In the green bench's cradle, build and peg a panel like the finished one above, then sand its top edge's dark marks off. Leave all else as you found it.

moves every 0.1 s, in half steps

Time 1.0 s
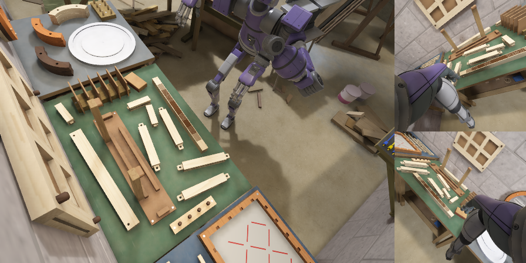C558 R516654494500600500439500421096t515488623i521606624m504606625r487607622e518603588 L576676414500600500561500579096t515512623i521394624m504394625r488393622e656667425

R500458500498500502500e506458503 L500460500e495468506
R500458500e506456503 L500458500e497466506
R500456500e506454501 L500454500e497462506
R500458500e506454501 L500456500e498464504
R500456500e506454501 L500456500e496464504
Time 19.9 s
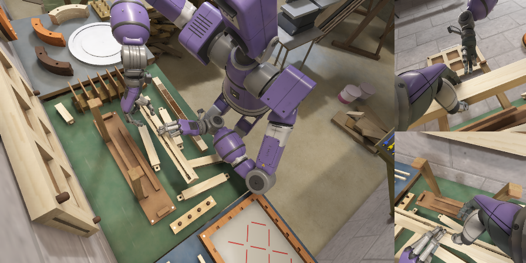C558 R480672363557582493427546449041t515519624i524575625m507576625r490540565e463597451 L497692360414544475537588529041t514482624i523425625m506426625r490457556e593692318

R499540506499510472500r500500501
R505536507498508476500
R506522505
R502508502
R500500500500500500500
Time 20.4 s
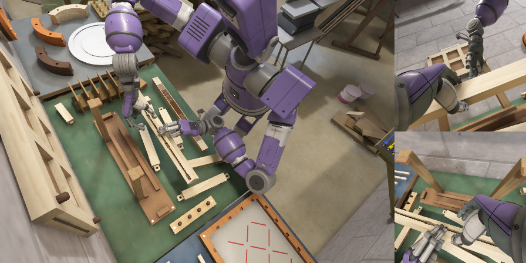C558 R481679364569571489433557453046t515516624i524577625m506577625r490540566e460604452 L497692360414544475537588530041t514482624i523425625m506426625r490457556e593692318

R500500500 Lt508453480i499525493m499520493r500499500
R502502500
R514518497498500500500
R528532497498502500500
R535536495
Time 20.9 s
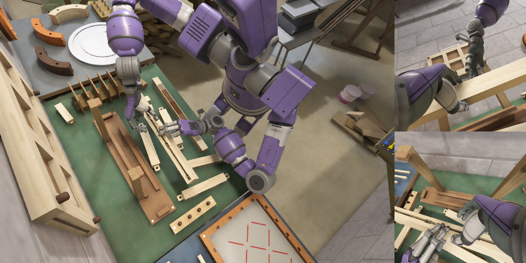C558 R484683364570571488433557453046t515516624i524577625m506577625r490540566e459604451 L497692360414544475537588530041t514482624i524425625m506427625r490457556e593692318

R535532495
R531530495
R526526496
R514514497
hold
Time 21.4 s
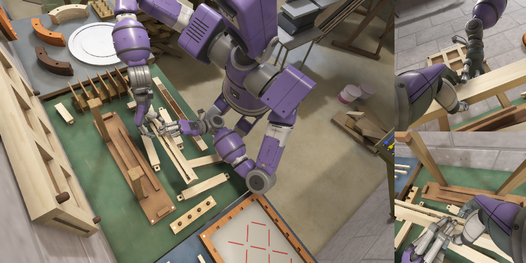C558 R491690362569571487433557453046t515516624i524577625m506577625r490540566e459603443 L497692360414544475537588530041t514482624i525426625m506426625r490457556e593692318

hold
Rt500503500i500497500m500497500
Rt500506500i500495500m500495500
Ri500495500m500495500
Rt500505500i500495500m500495500
Rt500504500i500495500m500495500 Lt509452479
